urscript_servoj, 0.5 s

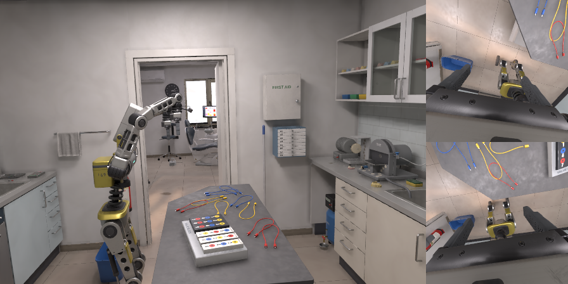R joints 158 -3 -142 49 -12 111 -147, 402 -54 466, 0 0 -100, 0 -100 0, 110. L joints -7 139 39 94 143 -105 32, 335 273 396, 0 0 -100, 0 -100 0, 110. Torso joints 473. Base. Camera 379 -1940 679, 12 98 -15, 99 -13 -4
servoj([2.7503, -0.0580, -2.4700, 0.8536, -0.2106, 1.9355, -2.5687]) # right
rq_move(0) # right
servoj([-0.1268, 2.4237, 0.6769, 1.6353, 2.4872, -1.8339, 0.5616]) # left
rq_move(0) # left
set_torso([0.473])
set_base([0.000, 0.000, 0.0000])

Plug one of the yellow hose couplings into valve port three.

servoj([2.7506, -0.0560, -2.4698, 0.8551, -0.2115, 1.9347, -2.5693]) # right
servoj([-0.1323, 2.4277, 0.6774, 1.6309, 2.4868, -1.8325, 0.5598]) # left
set_base([0.023, 0.001, 0.0438])
